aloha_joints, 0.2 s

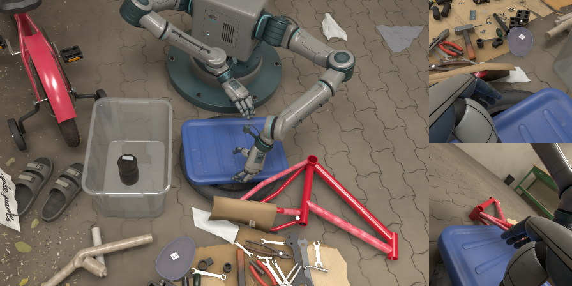R joints 114 12 64 129 15 41 -96, 311 194 157, 11 29 -95, 36 88 31, 93, tips 15 -8 122, 21 102 120, 4 102 123, -12 103 120, -28 100 99. L joints 120 71 51 101 84 56 -130, 566 268 156, -10 -59 -80, -84 -38 39, 80, tips 15 0 122, 21 -94 122, 4 -95 123, -13 -96 119, -27 -95 102. Torso joints 18. Camera 1338 400 1408, -54 -16 -82, -40 91 9
[2.090, 1.233, 0.885, 1.768, 1.473, 0.985, -2.273, 0.86, 0.015, 0.000, 0.122, 0.021, -0.094, 0.122, 0.004, -0.095, 0.123, -0.013, -0.096, 0.119, -0.027, -0.095, 0.102, 1.981, 0.217, 1.113, 2.258, 0.263, 0.716, -1.678, 1.00, 0.015, -0.008, 0.122, 0.021, 0.102, 0.120, 0.004, 0.102, 0.123, -0.012, 0.103, 0.120, -0.028, 0.100, 0.099, 0.018]

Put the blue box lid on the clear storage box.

[2.091, 1.234, 0.885, 1.770, 1.470, 0.985, -2.271, 0.86, 0.015, 0.000, 0.122, 0.021, -0.094, 0.122, 0.004, -0.095, 0.123, -0.013, -0.096, 0.119, -0.028, -0.095, 0.101, 1.903, 0.195, 1.086, 2.232, 0.152, 0.705, -1.669, 1.00, 0.015, -0.008, 0.122, 0.021, 0.101, 0.120, 0.004, 0.103, 0.123, -0.012, 0.103, 0.120, -0.028, 0.100, 0.099, 0.018]
